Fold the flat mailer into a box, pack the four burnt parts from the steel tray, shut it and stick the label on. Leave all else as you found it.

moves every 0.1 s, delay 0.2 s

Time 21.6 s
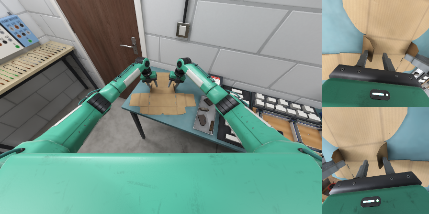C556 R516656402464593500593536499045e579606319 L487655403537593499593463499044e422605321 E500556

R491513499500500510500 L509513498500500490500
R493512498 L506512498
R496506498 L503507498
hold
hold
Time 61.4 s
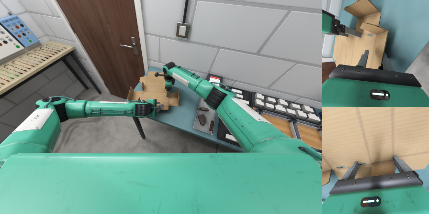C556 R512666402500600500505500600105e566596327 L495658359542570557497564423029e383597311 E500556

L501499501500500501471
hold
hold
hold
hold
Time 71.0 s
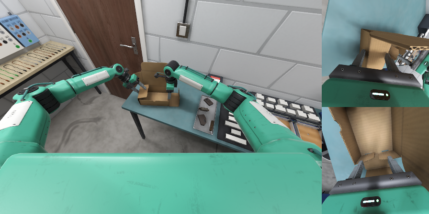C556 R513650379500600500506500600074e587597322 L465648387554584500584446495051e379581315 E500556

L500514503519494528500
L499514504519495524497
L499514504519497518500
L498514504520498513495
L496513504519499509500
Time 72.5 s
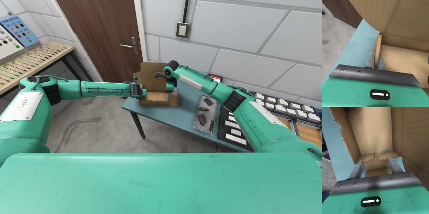C556 R512650379500600500506500600074e586597322 L461660390504581559600500494008e384576320 E500556

hold
hold
L500505500500499500507
L500511500
L500515500
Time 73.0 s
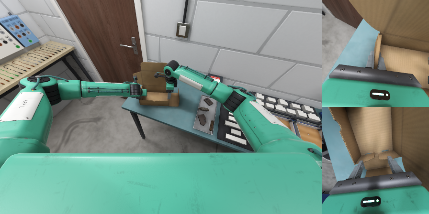C556 R512650379500600500506500600074e586597322 L461660391504581559600500494008e384576320 E500556

L499519500499500500507
L499521499
L499523500
L499524500
L499524501
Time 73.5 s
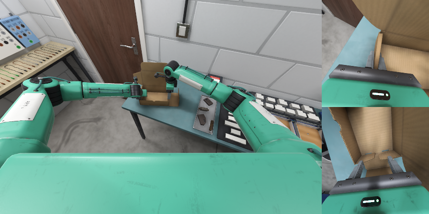C556 R512650380499600500507500600074e586598323 L461663391504582557600500494010e385578322 E500556

L499524501503499500500
hold
hold
R502502499500507499500 L500518501
R503496497499516500537e504500499 L500512500e501507499
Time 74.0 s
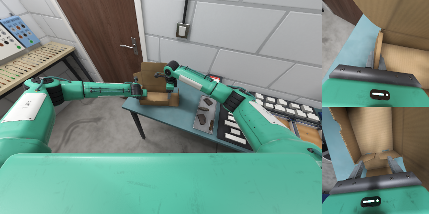C556 R512650380499600500507500600073e586598324 L461663392503583556600500494009e385578322 E500556

R503489495499528501500e506500498 L500506500
R504482494500538501500 L500501499
R506481491500542501500 L501500499
R510483489499543501500 L501501499504500500500
R514489491498543501500
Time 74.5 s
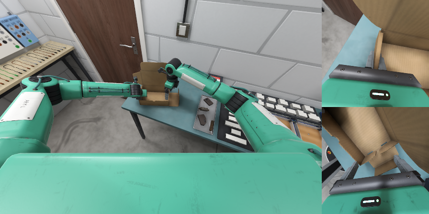C556 R515644376498600499558502581110e590599320 L461662389503582557600500494009e385577320 E500556

R517495496498543501500
R516499502499543501500
R513502506499541501500
R510502508499532501500
R507502507499521500500
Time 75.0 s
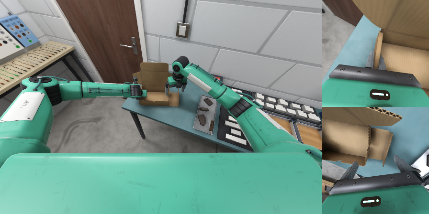C556 R522641375495600500599505514110e593605315 L461662390503582557600500494009e384577320 E500556

R503501504500511500500
hold
R500499499
hold
R500503499
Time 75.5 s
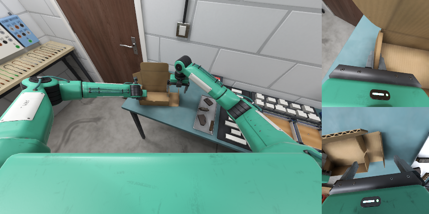C556 R524641378495600500600505494110e593606314 L461662390503582557600500494009e385577320 E500556

R501518500
R500534500e498508495
R498541500500499500500
R496540500
R493534499
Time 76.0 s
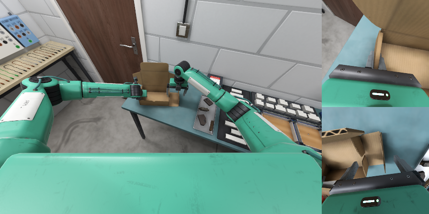C556 R524656378495600500600505495110e592609312 L461662390503582557600500494009e385577320 E500556

R490525499
R489514500
R489506500
R492501500
R495498499
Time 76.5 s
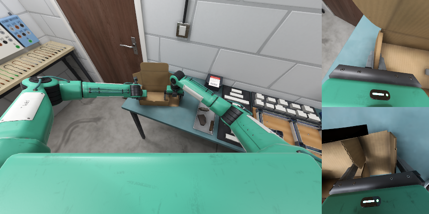C556 R518666378495600500600505495110e587614311 L461662390503582557600500494009e385577320 E500556

R497491499500500501500
R496483499500500503500
R493476500501500506500
R491473500501500509500
R489474499501500512500
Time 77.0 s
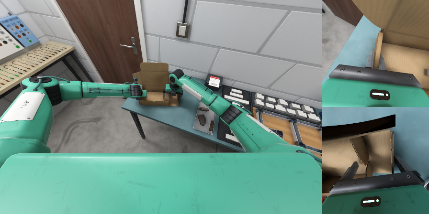C556 R517658378490599501599510495110e587613312 L461662390503582557600500495009e384577320 E500556

R490477499500500514500
R504491498500500519500
R519505498501500524500
R523510498502500528500
R517507499502500528500e522518469
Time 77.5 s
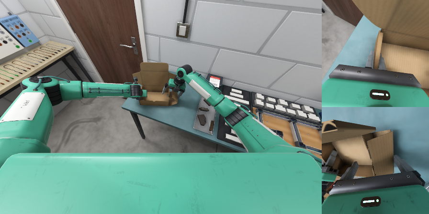C556 R519654378457590502590543495110e596617304 L461662390503582557600500494009e385577320 E500556

R508504499502501518500
R502501500
hold
hold
R493498500499499500500
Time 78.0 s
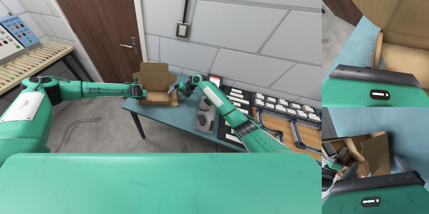C556 R522655378438579504579562496110e602622295 L461662390503582557600500494009e385577320 E500556

R487495500
R488491500
R493489500
R492487499
R490486499
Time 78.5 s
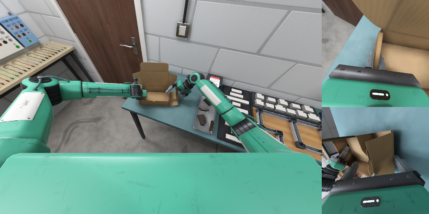C556 R518651378439579503579561496110e600621298 L461662390503582557600500494009e385577320 E500556

R486485500
R485485501
R487488503501500501500
R490492505501500502490
R492496506500500503500
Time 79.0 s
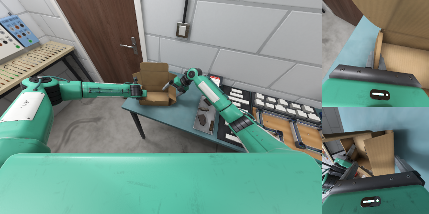C556 R512645379438579503579562496110e596620301 L461662390503582557600500495009e385577320 E500556

R494499506500500503475
R496502505501500504500
R497504505501501502480
R498510504501501492500
R497514504503502480491
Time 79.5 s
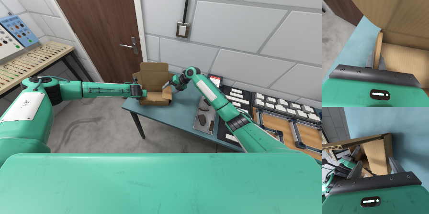C556 R509645382435576503576565496060e593620303 L461662390502582557600500495009e385577320 E500556

R498516503508505472500
R500514503513507469496
R501513503516506471500
R501514503517505474496
R502514503518503480500
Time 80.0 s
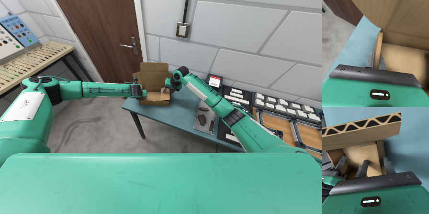C556 R509654385482595525598520495043e588615310 L461662390503582557600500495009e385577320 E500556

R503514503518502485495
R504513503518501490500
R504512503517501494494e506507492
R507507501513500497500
R509503500507500499467
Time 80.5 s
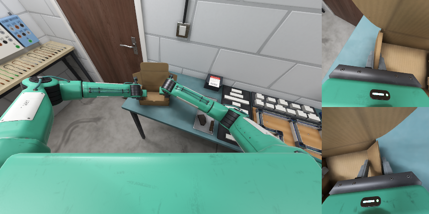C556 R510660387503585553600500495033e587617308 L461662390503582557600500494009e385577320 E500556

R509501500503500500500
R505500499
hold
hold
hold
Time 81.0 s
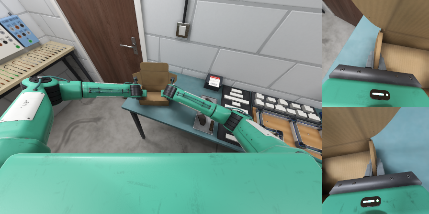C556 R512660386503581558600500495008e591618306 L461662390503582557600500494009e385577320 E500556

hold
hold
hold
R500506500500501500507
R500511500
